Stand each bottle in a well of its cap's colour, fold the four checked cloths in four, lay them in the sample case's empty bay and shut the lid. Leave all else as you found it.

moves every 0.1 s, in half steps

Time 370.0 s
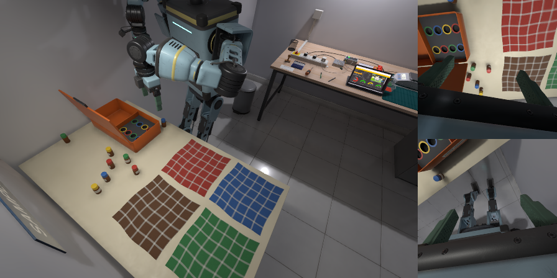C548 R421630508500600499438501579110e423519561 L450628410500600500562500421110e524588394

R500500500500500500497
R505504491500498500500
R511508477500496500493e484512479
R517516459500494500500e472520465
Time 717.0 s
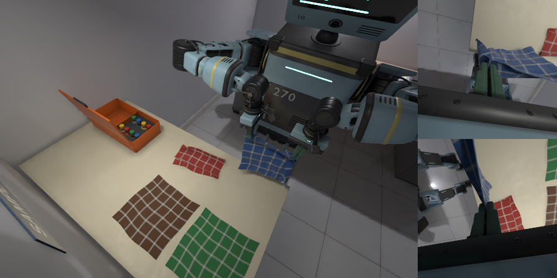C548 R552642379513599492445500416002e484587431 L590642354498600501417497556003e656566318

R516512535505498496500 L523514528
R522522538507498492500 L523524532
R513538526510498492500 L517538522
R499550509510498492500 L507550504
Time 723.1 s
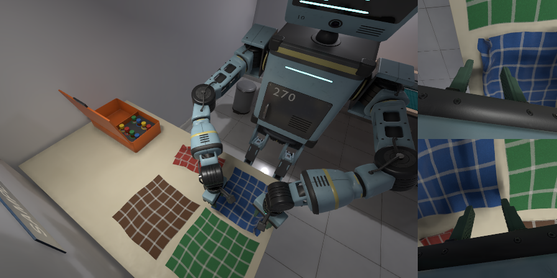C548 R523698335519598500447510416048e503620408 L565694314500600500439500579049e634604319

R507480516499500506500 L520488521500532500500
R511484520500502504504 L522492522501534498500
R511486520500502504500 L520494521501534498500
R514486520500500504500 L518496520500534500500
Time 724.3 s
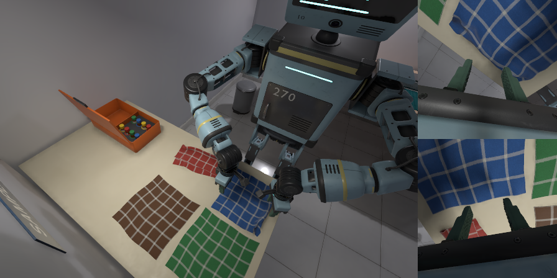C548 R531692349506600499445503416055e494613416 L576692326500600500510501599053e642599316

R516502524501500505500 L512504514501534498500
R515504523501500505500 L512504514500534500500
R517506522 L511504513500532500500
R516506521501500503500 L509506512500532500500
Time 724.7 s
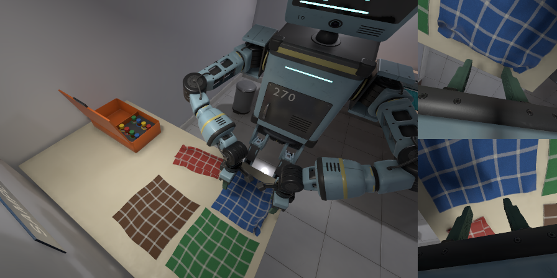C548 R535692354503600500445501416055e494613416 L578693329500600500535500594053e643599315

R514506520501500503500 L507506511500528500500
R511506516501500503500 L506506510500524500500
R509506512501500503500e502494497 L505504508500518500500
R507504509501500503500 L504504505500514500500
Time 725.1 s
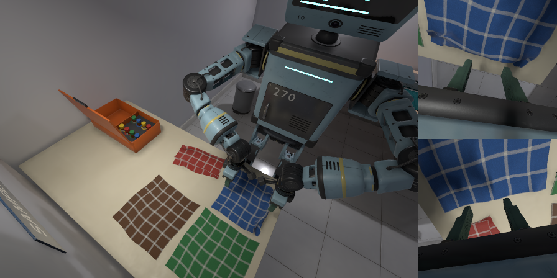C548 R537694358501600500445501416055e494613416 L580694331500600500552500586053e643599315

R504500505 L502502504500508500500
hold
R500502500 L500500500
hold
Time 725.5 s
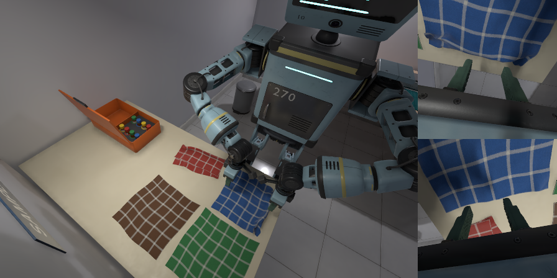C548 R538694359500600500445500416055e494613416 L580694331500600500555500584053e644599315

hold
R502498504500504500500 L498500496500504500500
R505498508500510500500 L493500491500512500500
R510498511500518500500 L489500484500518500500
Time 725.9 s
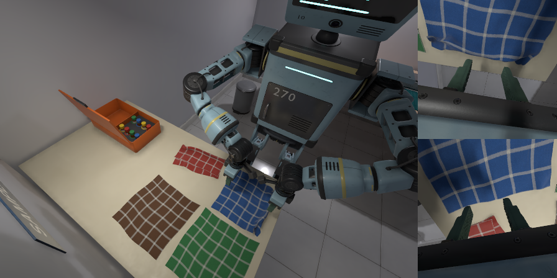C548 R538694359500600500442500418055e494613416 L579694330500600500558500581053e643600315

R517498515500526500500 L484500479500526500500
R520498517500530500500 L482500475500530500500
R522498518500532500500 L480500474500532500500
R520498517499534502500 L480500474500534500500
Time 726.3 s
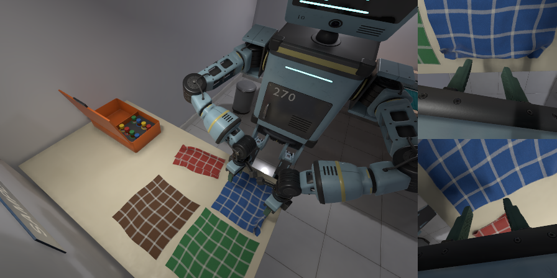C548 R543693363500600500424500435055e493614417 L575694325500600500576500565053e641600316

R523500516499534502500 L479500476500534500500
R524500514500534500500 L480502479500534500500
R523500511500534500500 L482502480500534500500
R526500511500534500500e506504494 L481500482500534500500
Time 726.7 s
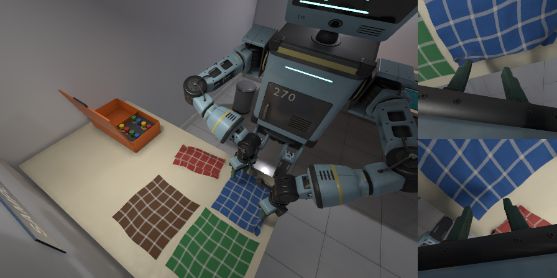C548 R548693366500600500410500457055e494617417 L571694320500600500590500543053e638602317

R529500510500534500500 L477500484500534500500
R530500508500534500500 L473500487500534500500
R531502507500532500500 L472502488500532500500
R530502504500532500500 L470502492500532500500
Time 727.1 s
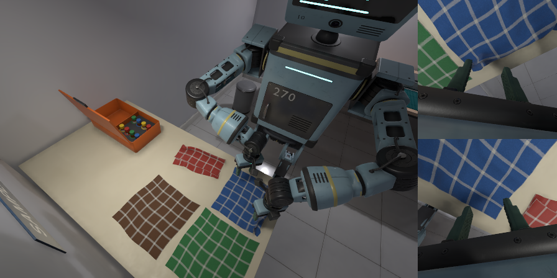C548 R555693368500600501402500481055e497619415 L565695317500600500598500519053e634604319

R533502503500534500500 L469502493500534500500
R532502500500534500500 L469502498499534502500
R530502497499534502500 L472502500499534502500
R531502495497534501500 L474504501500534500500
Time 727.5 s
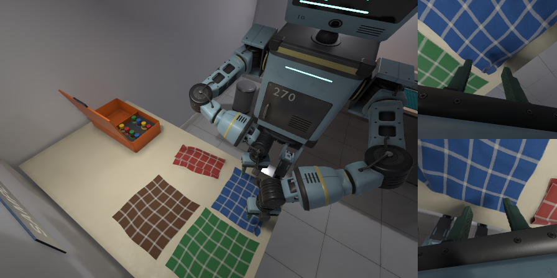C548 R562694368500600501400500507055e500622412 L559695316500600500600500493053e628606322

R531504495498534499500e518510485 L473504503500534500500
R529506494500534500500 L472504504500534500500
R528506491500534500500 L471504506500534500500
R528506491500532500500 L473506507500532500500
